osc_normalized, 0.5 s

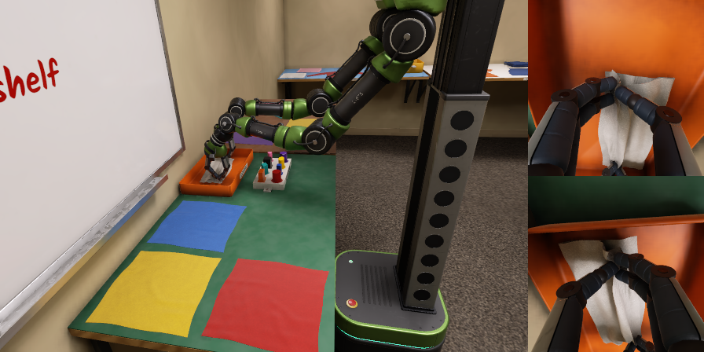R 747 -106 34, 2 0 -100, -100 -4 -2, 0, tips 0 -6 146, 12 6 147, -12 5 147. L 714 87 32, 2 0 -100, 100 8 2, 0, tips 0 8 143, 12 -7 145, -12 -8 145. Base. Camera 251 1170 614, 22 -86 -46, -97 -22 -6

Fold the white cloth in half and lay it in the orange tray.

[0.015, -0.004, -0.028, 0.000, 0.023, 0.003, 1.00, 0.000, 0.000, 0.000, 0.000, 0.000, 0.000, 0.000, 0.000, 0.000, 0.015, -0.003, -0.027, 0.004, 0.024, 0.000, 1.00, 0.000, 0.000, 0.000, 0.000, 0.000, 0.000, 0.000, 0.000, 0.000, 0.000, 0.000, 0.000]
